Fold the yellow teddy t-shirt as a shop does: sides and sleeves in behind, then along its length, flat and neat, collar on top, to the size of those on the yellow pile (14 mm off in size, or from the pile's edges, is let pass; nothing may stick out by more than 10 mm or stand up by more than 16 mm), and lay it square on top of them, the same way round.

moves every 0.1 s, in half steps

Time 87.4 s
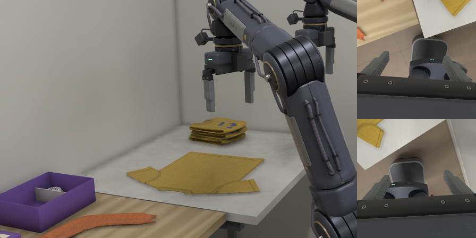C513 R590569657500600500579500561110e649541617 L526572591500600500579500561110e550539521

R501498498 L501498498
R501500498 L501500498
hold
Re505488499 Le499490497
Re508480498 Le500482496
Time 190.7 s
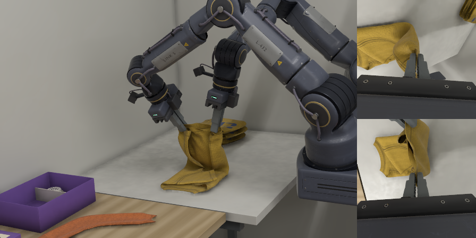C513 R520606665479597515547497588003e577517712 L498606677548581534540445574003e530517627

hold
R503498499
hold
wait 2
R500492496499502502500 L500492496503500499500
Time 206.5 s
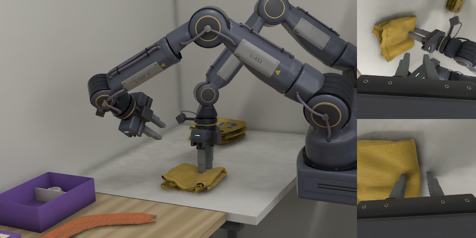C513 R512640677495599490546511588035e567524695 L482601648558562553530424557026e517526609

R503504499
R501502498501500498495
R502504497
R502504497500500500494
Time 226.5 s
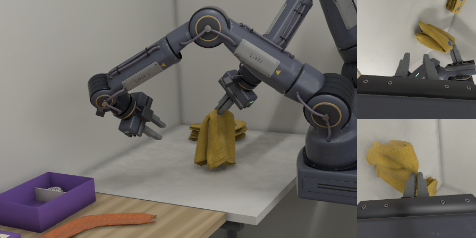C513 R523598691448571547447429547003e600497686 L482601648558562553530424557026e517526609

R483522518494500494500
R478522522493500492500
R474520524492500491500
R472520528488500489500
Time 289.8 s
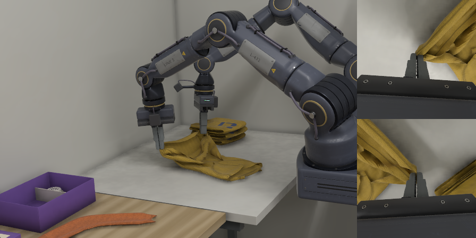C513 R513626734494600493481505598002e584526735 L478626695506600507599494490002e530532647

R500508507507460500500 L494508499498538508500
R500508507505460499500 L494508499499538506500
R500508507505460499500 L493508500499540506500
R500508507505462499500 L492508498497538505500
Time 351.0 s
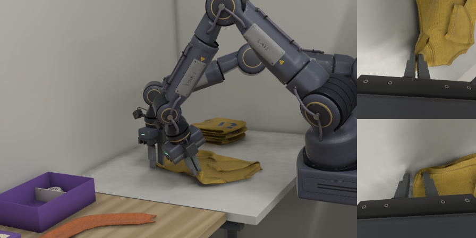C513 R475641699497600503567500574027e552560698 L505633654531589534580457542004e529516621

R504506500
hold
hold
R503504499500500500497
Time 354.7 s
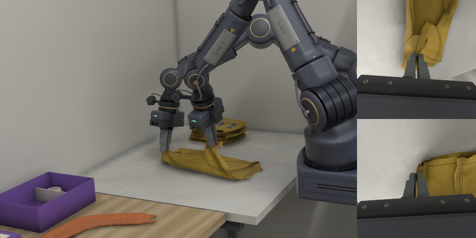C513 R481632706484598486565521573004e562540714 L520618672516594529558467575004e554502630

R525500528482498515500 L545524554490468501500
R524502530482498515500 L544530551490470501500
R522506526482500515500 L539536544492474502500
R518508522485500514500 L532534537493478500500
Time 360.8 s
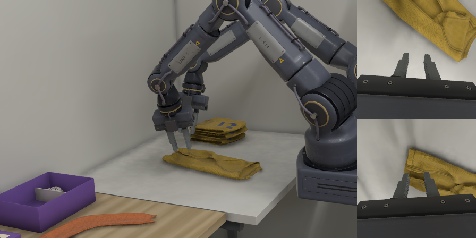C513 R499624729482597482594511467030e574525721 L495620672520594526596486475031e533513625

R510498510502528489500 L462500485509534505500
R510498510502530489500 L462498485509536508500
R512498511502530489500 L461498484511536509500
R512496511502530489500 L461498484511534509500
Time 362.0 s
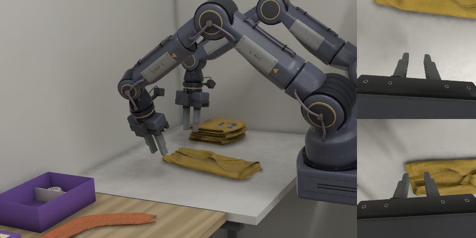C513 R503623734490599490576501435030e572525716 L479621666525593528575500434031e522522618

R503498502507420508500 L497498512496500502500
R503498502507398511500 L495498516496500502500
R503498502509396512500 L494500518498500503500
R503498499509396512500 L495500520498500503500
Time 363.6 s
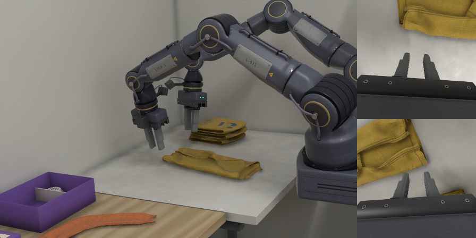C513 R503623734491599489439503579030e580532737 L476626696515598516575500433028e524535643

R488518493503474502500 L516516553494500506500
R483526490 L518516545495500504500
R481530489501500498500 L517516538497500505500
R484528491503500499500 L517516531498500503500
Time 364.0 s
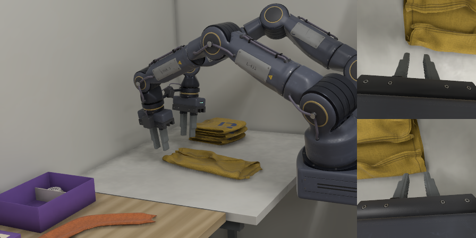C513 R500628733492599490430502571030e576537736 L479629706511599513575500433028e527540650

R489526491 L518516529498500503500
R496522495 L518514524
R498520496 L518512522498500503500
R499514497 L514510515
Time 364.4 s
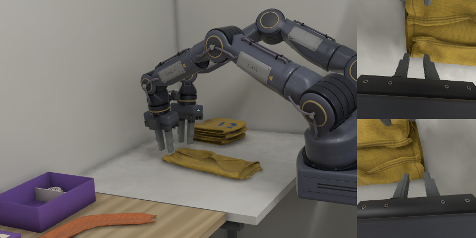C513 R498633732492599491430501571030e573540735 L483633711509599511575500433028e529543654

R501508498 L514510512497500501500
hold
L503500502
R501498498
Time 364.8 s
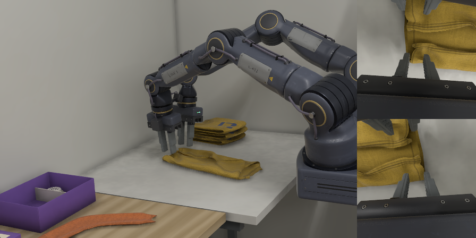C513 R498635732492599491430501571030e573541735 L485634713509599510575500433028e530545656

hold
L502500497
R501502498500502500500 L502504497
R500506496498502499500 L501506494499502497500
R500510496 L503510495496502495500
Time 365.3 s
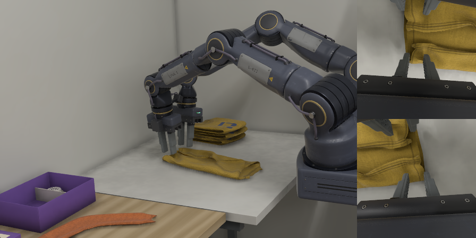C513 R497635732492599491431502572030e572542735 L485635713510599509574499433028e530545656

R501512498 L503514495494500494500
R503514499 L504516498492500493500
R503514499498500499500 L502514497494500494500
R502512497 L504512498493500496500
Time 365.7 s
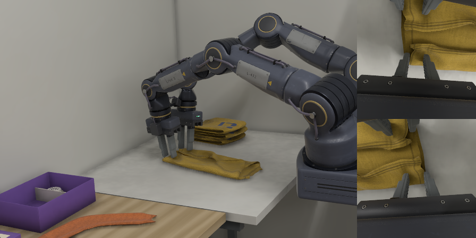C513 R498639732493599490430502572030e571544735 L485638713514599505574492433028e529552658

R501508498500500500497 L504510498495500497500
R502504497500500500496
R501500498500500500508 L501500498
hold
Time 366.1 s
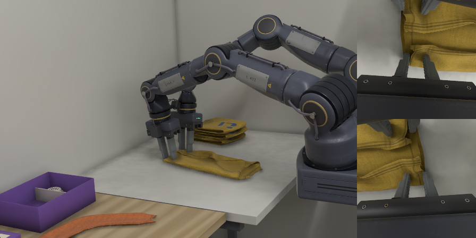C513 R498640731493599489430503572026e571545735 L485640713516599502574490433028e528555659

hold
hold
hold
hold
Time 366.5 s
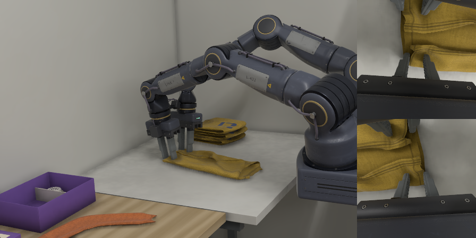C513 R497640731493599489430503572028e571545735 L485640713516599502574490433028e528555659

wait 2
R503500499 L502500497
R503502499 L502502497
R501504498 L503504499
L503506499
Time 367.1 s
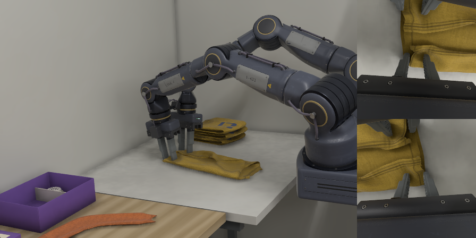C513 R497641731493599489430503572028e571545735 L485641713516599502574490433028e528555659

R501502498 L504506498
L504506498
R501504498
hold
L504506498
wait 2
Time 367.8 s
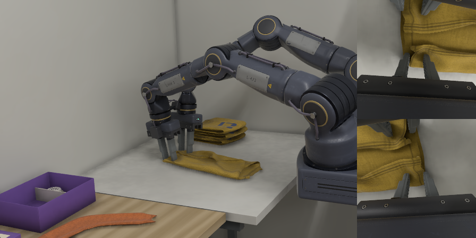C513 R497641731493599490431503572027e571545735 L485641713515599503574490433027e528555659

R502504497500500500496 L504506498500500500496
hold
hold
hold
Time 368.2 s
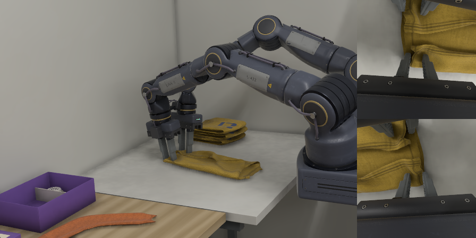C513 R497641731493599490431502572024e571545735 L485641713515599503574491433024e528555659

L504504498499500497500
hold
R504504498500500500495 L505504496498500499496
R505504496 L506506494
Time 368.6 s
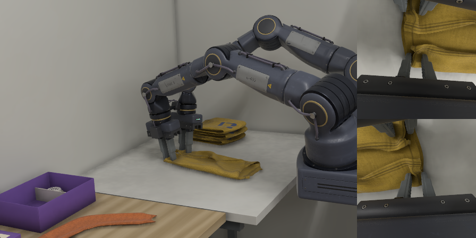C513 R497641731493599490431502572019e571545735 L485641713515599502574490433020e528556659

R506504494499500497496 L508506493500502500495
R507504495
R507504495500500500495 L506504494499500497496
R507504495 L507504492
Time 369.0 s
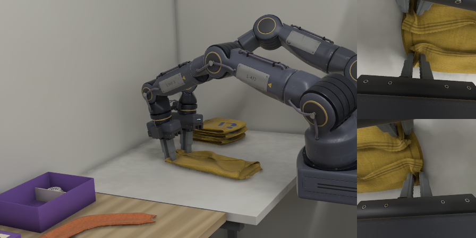C513 R498641731493599490431502572011e571544735 L486641712516599502573490433012e528554659

R508504493500500500497 L508504493500500500497
L508506493500500500500
R507506495498500499497 L508506493500500500497
R507506495 L507504492
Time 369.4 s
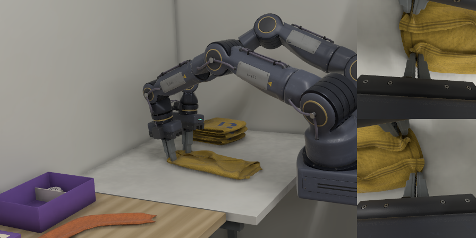C513 R499641730493599489431503572003e571544735 L487641711515599503574491433004e529552658

R508506493 L506504494
R506506494501498498500 L506506494
hold
R505504496
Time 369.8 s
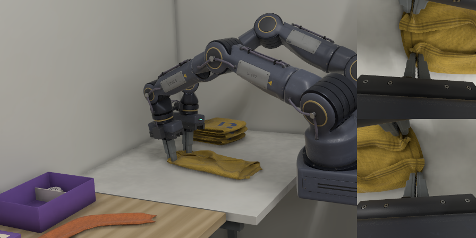C513 R499641730493599490430502572003e571543735 L487641711515599503574491433004e529551658

L504504498
R504506498
hold
L504506498
hold
R504504498
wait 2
R504500498 L505498496498500499500
R504492498 L505492496498500496500
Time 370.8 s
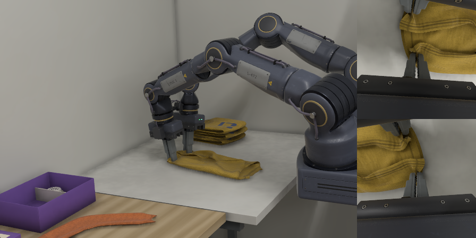C513 R499641730493599490430503572002e572543735 L487641711515599502574490433004e529551658

R505482496 L505482496
R506472494 L506472494
R509464492 L509462492
R510458490 L512456491
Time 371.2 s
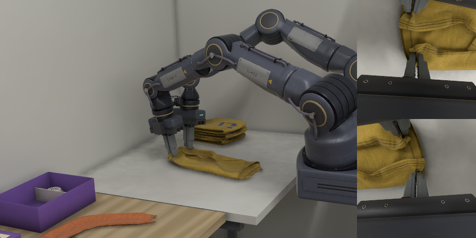C513 R500636729494599490430503572002e573539735 L488636710517599502573489433004e530548657

R514452487501502503500 L514452487501500503500
R517450482502500504500 L516450484504500505500
R521450480505500507500 L520450481508500507500
R522450478505500507500 L524450479509498508500
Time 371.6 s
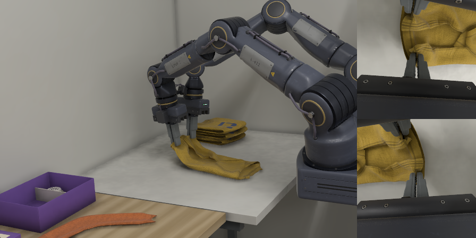C513 R503626726490599491430499572002e578530734 L491626707514599505574493433004e533535653

R522456482505500507500 L522456478508498507500
R518464485506500506500 L517464482506500506500
R510482490 L510482490502500504500
hold
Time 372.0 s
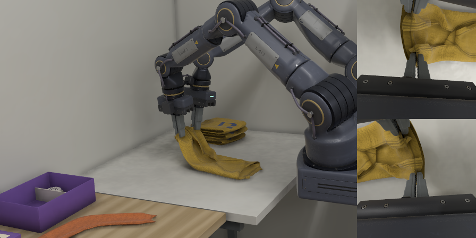C513 R507619723486599495431494572002e583523731 L495619704510599509574499433004e537524648

hold
hold
hold
R507486492502500504500 L507486492503500502500
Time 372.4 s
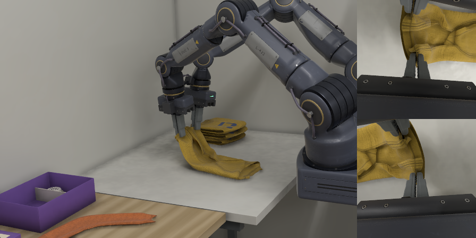C513 R507619723487599495431494572002e583523731 L495619704509599509574499433004e537524648

R514474487503502506500 L512474486506500506500
R520468481505502507500 L517468482508500507500
R524472479505500507500 L521470480508500507500
R525474477505500507500 L525474477507500508500
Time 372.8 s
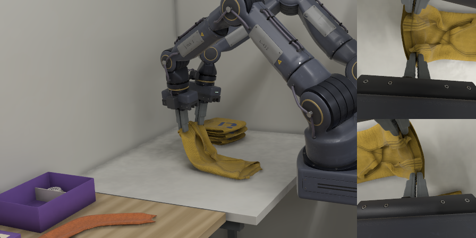C513 R510614719482598498432489572002e588516729 L498614701506599514574505433004e541517642

R528472475505500507500 L529474473507500508500e533458471
R531476470505500507500 L533476471507500508500
R534480469507500508500 L534480469509498508500
R536486465508502509500 L536484465511498509500
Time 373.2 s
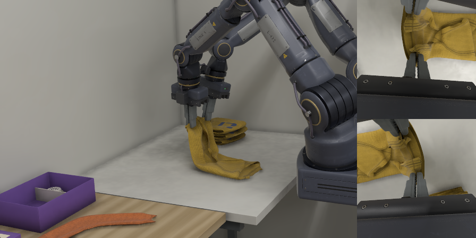C513 R516609714476597502433482572002e595509725 L504609695499598519574513434004e547508635

R539488465508502509500 L537488464510500510500
R540492463508500509500 L540492463510500510500
R543494462507500511500 L543494462510498510500
R544500461507500511500 L544500461512498511500
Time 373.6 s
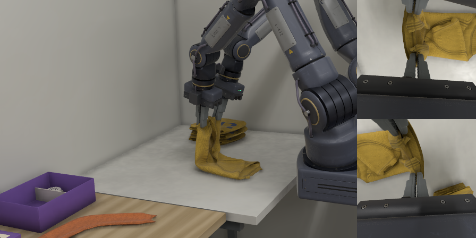C513 R524607706469595508435473571002e601503718 L512607687492596527574524437004e554500624

R544506461510502510500 L544506461511500513500
R545520459510502510500 L545520459511500513500
R546534457509500512500 L545534459512498511500
R544542461509500512500 L544542461512498511500
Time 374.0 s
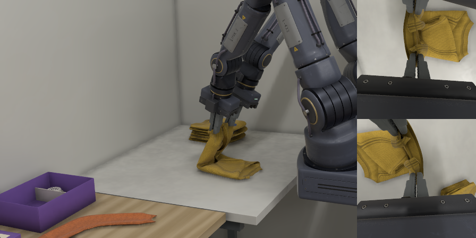C513 R533611698461591514438463569002e603498707 L521612679483592535571536440004e558497617

R539544465508502509500e474496420 L539542465510500510500
R534548469508502509500e464506419 L535548467509500512500
R532550472510502510500e454516432 L530552471509498512500
R527548477508502509500e450524455 L527548477510498510500
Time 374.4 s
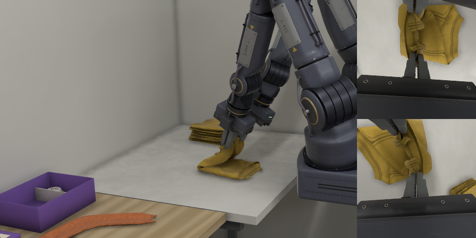C513 R541622691455587521441454566002e596499691 L528622672476588541568546443004e556498621

R520540481504502509500e452526479 L522538482509500508500
R514530487503502506500 L516530488506500506500
R510522490501500505500 L509522492504500505500e476518521
R507516492 L507516495e480516514
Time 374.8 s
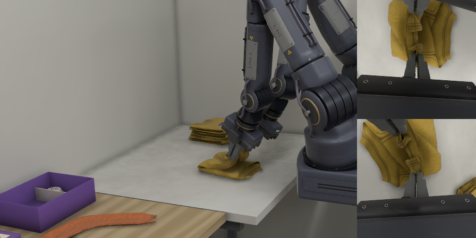C513 R544628688451584524444449565002e588504688 L531628669471584546566552446004e551502627

R506514494501500503500 L507514495502500501500e483514513
R504508498 L504510498e490510513
R503506499 L504506498501500503500e492508509
R503504499 L503502499e494506506
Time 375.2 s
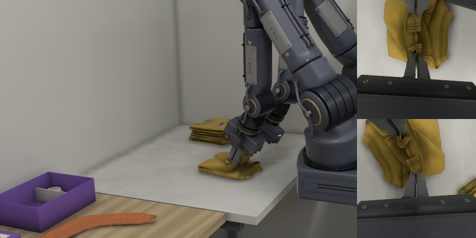C513 R544631687450583524445448565002e585506688 L532631669471584546566553446004e548505629

R503502499502500501500 L503502499e497504505
hold
hold
hold
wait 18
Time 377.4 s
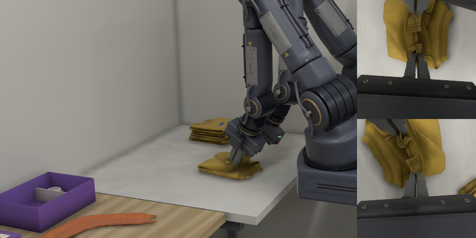C513 R544631687450583525445448565002e584506687 L532631669470583546565553446004e548505630

R501504498501500503500 L501502498503498502500
R501508498504500505500 L500506500504498505500
R502512501508502507500 L500512500508498507500
R502512501508502509500 L502514501508498509500
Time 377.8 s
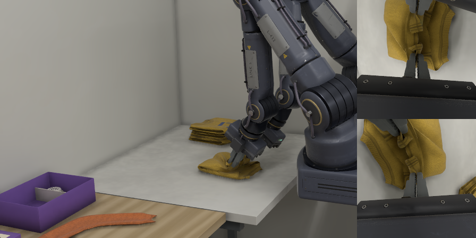C513 R544633687447580528447443563002e581509686 L532633669467580549564558449004e546507633

R500514500509502512500 L500514500510498510500
R500512500507500511500 L499512502510500510500
R503510499507500508500 L500510500508500509500
R503508499506500506510 L503508499507500508508
